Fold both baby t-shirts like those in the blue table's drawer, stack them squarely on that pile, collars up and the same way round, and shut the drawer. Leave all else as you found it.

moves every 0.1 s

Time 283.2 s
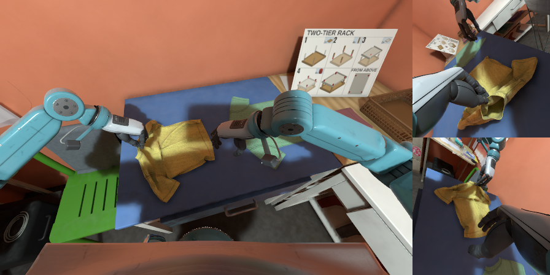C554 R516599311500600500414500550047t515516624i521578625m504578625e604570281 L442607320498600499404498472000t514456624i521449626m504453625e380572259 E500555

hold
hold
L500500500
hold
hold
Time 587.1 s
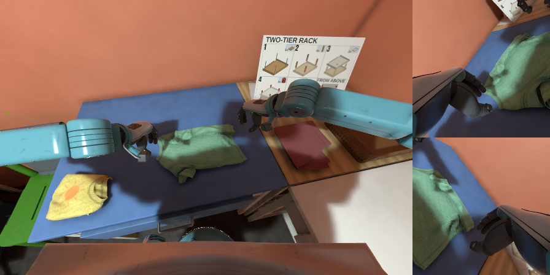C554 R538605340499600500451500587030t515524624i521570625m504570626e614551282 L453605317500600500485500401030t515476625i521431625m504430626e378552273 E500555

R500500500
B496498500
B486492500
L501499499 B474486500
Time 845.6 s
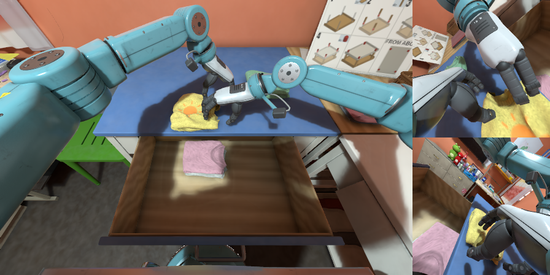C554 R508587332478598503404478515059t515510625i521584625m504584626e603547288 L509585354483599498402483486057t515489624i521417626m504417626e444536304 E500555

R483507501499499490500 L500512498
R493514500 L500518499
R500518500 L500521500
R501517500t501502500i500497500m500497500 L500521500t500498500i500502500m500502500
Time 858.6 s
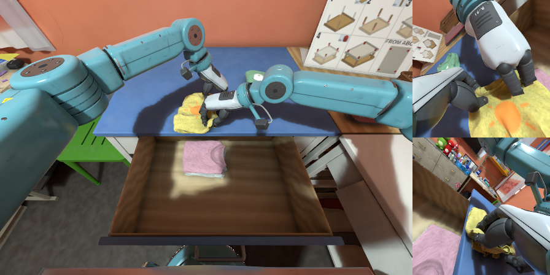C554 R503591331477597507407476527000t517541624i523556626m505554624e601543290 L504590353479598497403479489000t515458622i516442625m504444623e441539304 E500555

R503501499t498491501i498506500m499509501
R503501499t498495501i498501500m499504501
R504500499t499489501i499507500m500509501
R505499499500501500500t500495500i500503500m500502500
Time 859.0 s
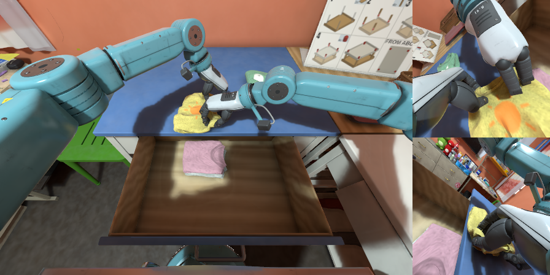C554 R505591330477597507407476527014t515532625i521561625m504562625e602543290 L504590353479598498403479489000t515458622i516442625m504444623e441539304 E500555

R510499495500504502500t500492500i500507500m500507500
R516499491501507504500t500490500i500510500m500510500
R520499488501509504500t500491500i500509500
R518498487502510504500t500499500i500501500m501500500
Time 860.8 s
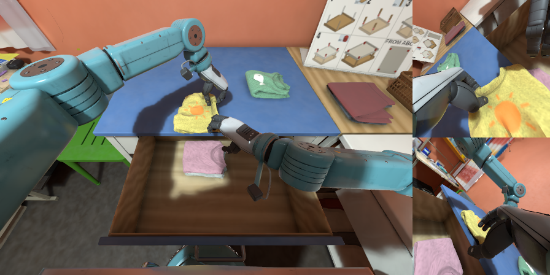C554 R509587312468586539445450566051t515514625i521580625m504580625e611566272 L504590353479598498403479489000t515458622i516442625m504444623e441539304 E500555

hold
R501499504497501497500t500504500i500497500m500497500 L499495505500499499500
R503497508494501495500t500505500m500499500 L498490510500498497500
R503496510492500494500t501514498i500492499m500496499 L498487512501497496500
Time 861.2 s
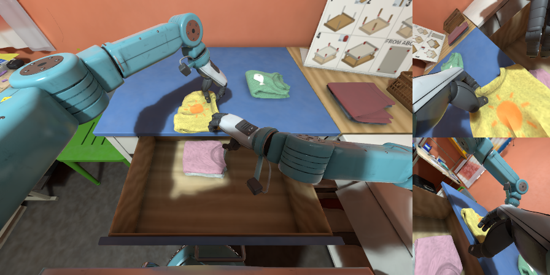C554 R510586314472590534443456569045t515518625i521577625m504578625e610564275 L504588356482598497403482487000t515457622i516442625m504444623e442538304 E500555

R503497511492500494500t500502500i500499500m500499500 L499487512501497497500
R503497511493500494500t500498500i501500500m500498500 L498486512501498497500
R503497510493500494500i500502500 L499487511501498497500
R502498506 L498492507
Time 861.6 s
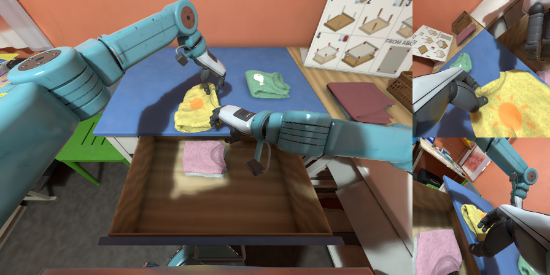C554 R511586317479594525440467573042t515519624i521576625m504576625e609558280 L503583360486599498402486484000t515457622i516442625m504444623e443536304 E500555

hold
hold
hold
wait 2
R491502506500506500500t500497500i500503500m500503500
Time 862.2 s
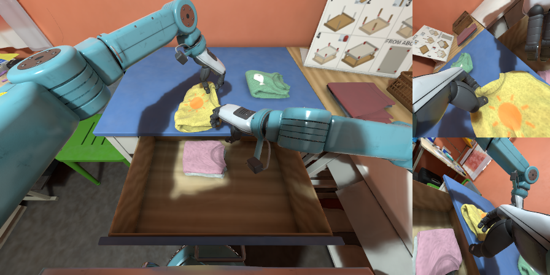C554 R511585318480595524440469574043t515518624i521576625m504576625e608557280 L503582360486599498402486483000t515457622i516442625m504444623e444536304 E500555

R482503512500511500500
R477504514500514500500
R477504514500515500500
R477504513501515500500e460509518
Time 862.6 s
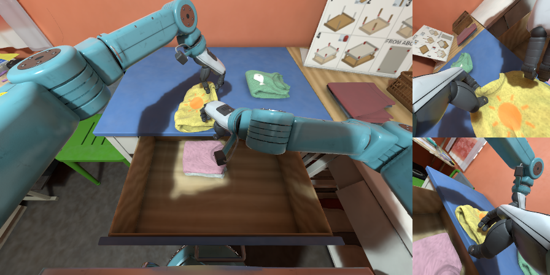C554 R503587323485595527454469583048t515516624i521579625m504579625e595563288 L503582360486599498402486483000t515457622i516442625m504444623e444536304 E500555

R477504513501515500500e460506516
R477504514501514500500
R479505513501513500500
R486509508501509500500
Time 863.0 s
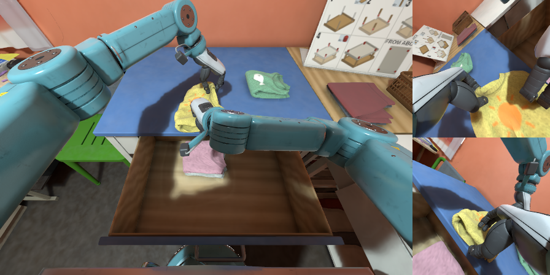C554 R494589330491595531473468591048t515515624i521579625m504579625e579565294 L503582360486599498402486483000t515457622i516442625m504444623e444536304 E500555

R495514502
R500516499502500501500
R501515500t500503500i500498500m500497500
R499509502499500500500t500504500m500499500
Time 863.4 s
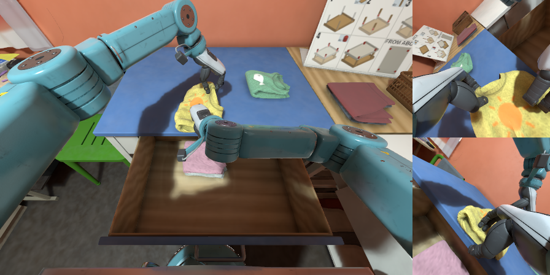C554 R493595330491594533475466591046t515517624i521578625m504578625e577569292 L503582360486599498402486483000t515457622i516442625m504444623e444536304 E500555

R499503503496500498500t501511499i500494500m500497500
R499499504493500498500t500503500i500496500m500496500
R499497504491500498500t500502500i500498500m500498500
R499497504492500498500t501514497i500492499m500495499
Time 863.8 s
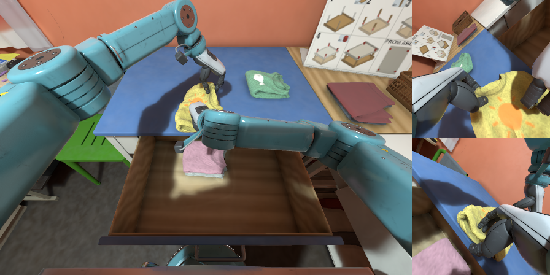C554 R493595331493597523474476594039t515520624i521574625m504575625e575568294 L503582360486599498402486483000t515457622i516442625m504444623e444536304 E500555

R499498504494500498500t501519496i500489498m500494499
Rt501514497i500493499
R499500504t500514497i500495499m500496499e500495502
R499500504501500500500t501515496i500496499m500496499e501496502
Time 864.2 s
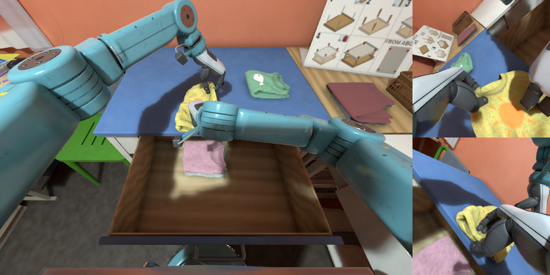C554 R492595332495598519474481594029t516524624i521565624m504570624e574566295 L503582360486599498402486483000t515457622i516442625m504444623e444536304 E500555

R499500505503500501500t501517496i500495499m500496499
R499500505504500501500t501519495i500496499m500496499
R500501505504500501500t501521495i500496500m500496500
R500501506505500501500t502523494i500496499m500496500
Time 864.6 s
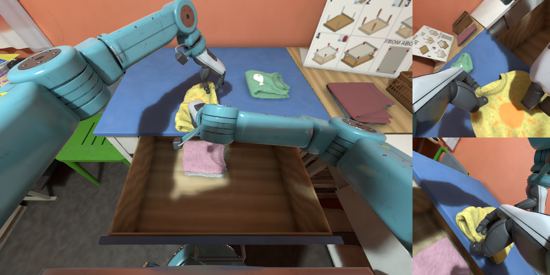C554 R492594332494597522473477594025t515523624i521560623m504566623e574566295 L503582360486599498402486483000t515457622i516442625m504444623e444536304 E500555

R500501507505500502500t502525493i500496499 L500501502
Rt502527493i500495499m500496500
Rt502529492m500497499
Rt503531491i500496499m500496499
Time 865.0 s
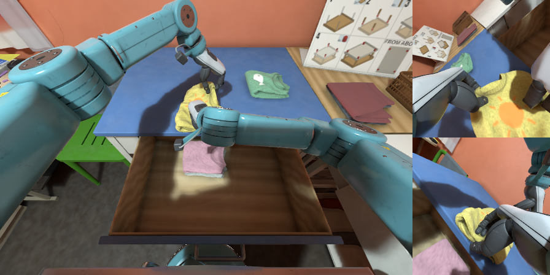C554 R492594332493597524474475593020t515523625i521555622m504562623e575567295 L503582361486599498402486483000t515457622i516442625m504444623e444536304 E500555

Rt503533490i500495499m500496499
Rt503534489i500495498m500496499
R499501508t503535488i499495498m500496499 L500501501
R499496507506500501500t503536487i499496498 L500503497
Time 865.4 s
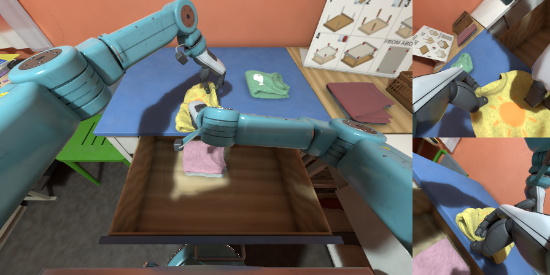C554 R492594332493597524474475593014t515524625i520550620m504557622e575567295 L503582360486599498402486483000t515457622i516442625m504444623e444536304 E500555

R500489506509499502500t504537487i500496499m500497500 L499504493
R500482505510498503500t504539486i500496499m500497500 L499505491
R500478504510498503500t504541485i500496499m500496499 L500504490
R500491498t503528487i499490496m500495498 L500503493
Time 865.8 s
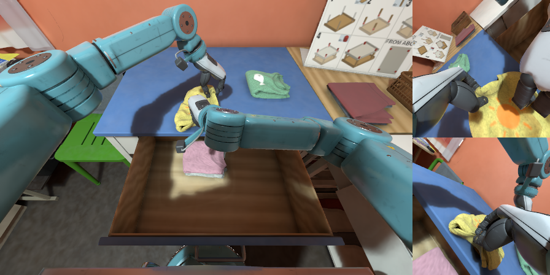C554 R492588332489593535472464589001t516539623i521553622m504556622e577566294 L503584356486599498402486483000t515457622i516442625m504444623e439537304 E500555

R500496499502499501500t502523490i500492497m500496499
Rt501516494i500496499m500498500
R500500500t501513496i500497500m500499501 L500501500499500500500
L500500500
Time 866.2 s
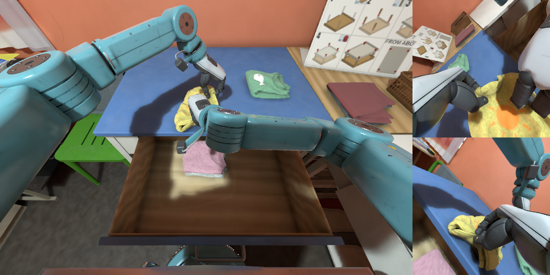C554 R492587332489593535472463589001t515539623i521554623m504556624e577566294 L503584356486599498402486483000t515457622i516442625m504444623e438537304 E500555

Rt501513496i500495499m500497500
Rt501513495i500494498
hold
Rt501514495i500493498
R500495500501500500500m501496498e497508492 L500494500501500500500e501501498
R500486499e493514483 L500485499e506500494
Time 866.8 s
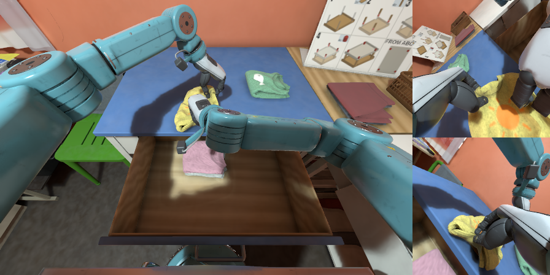C554 R492587332489593536472462588001t516539624i521554624m504556625e577567293 L503584356486599498402486483000t515457622i516442625m504444623e438538304 E500555

R500477499e489512476 L500477499e511495491
R500472499e486507476 L500472499e515488490
R500474500e487501478 L500474500e515485490
R500479500e490496481 L501479500e515483490
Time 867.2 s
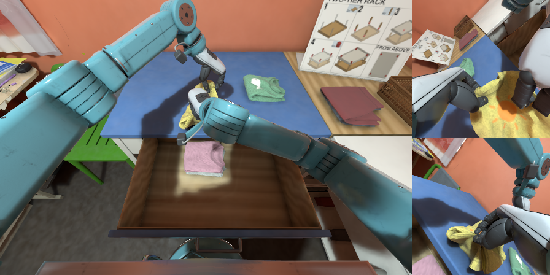C554 R492585337489593536472462588001t516539624i521554624m505556624e572579289 L503581360486599498402486483000t515457622i516442625m504444624e444542304 E500555

R500480500e491493482 L501481500e514481490
R500481500e491492482 L500481500e514479490
R499480500e488493481 L500480501e516477490
R500483501e487495479 L500483501e518476490
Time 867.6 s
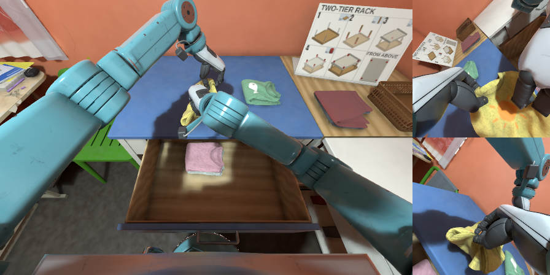C554 R492585341489593536472462588001t516539624i521554624m505556624e568585286 L503582365486599498402486483000t515457622i516442625m504444624e450542305 E500555

R500488501e487497476 L500489501e520475489
Re488502480 Le515484492
R500500500 L501501500500500500500
hold
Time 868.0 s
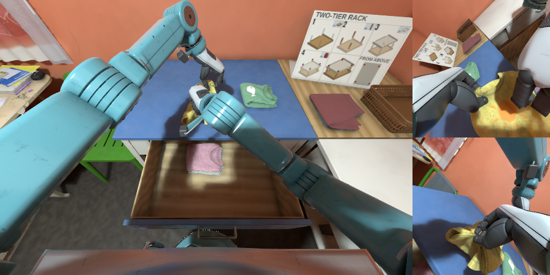C554 R492588344489593536472462588001t516539624i521554624m505556624e563591282 L503585368486599498402486484000t515457622i516442625m504444624e456542305 E500555

hold
R500498499500500500500 L500497500
hold
hold
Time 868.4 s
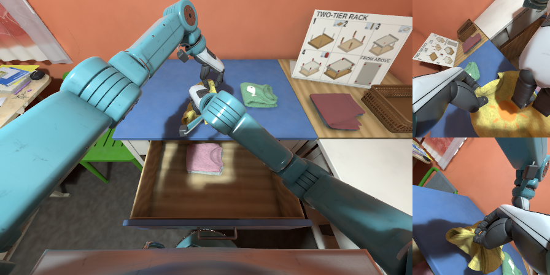C554 R492588344489593536472462588001t516539624i521554624m505556624e563590281 L503585368486599498402486484000t515457622i516442625m504444624e456541304 E500555

hold
hold
R500500500
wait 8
Re506494505
Re516483515
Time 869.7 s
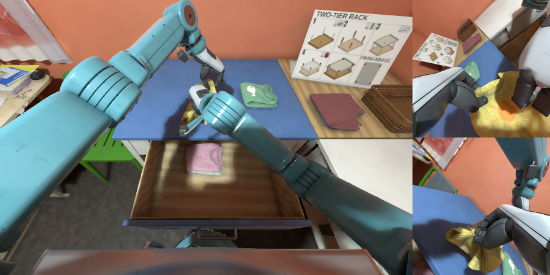C554 R492588344489593536472462588001t516539624i521554624m505556624e564590282 L503585368486599498402486484000t515457622i516442625m504444624e456541304 E500555

Re522473522
Rt501516494i499492497m500496499e523468524
Rt502520492i499490496m500494498e520465523
Rt502523490i499488495m500493497e517464521
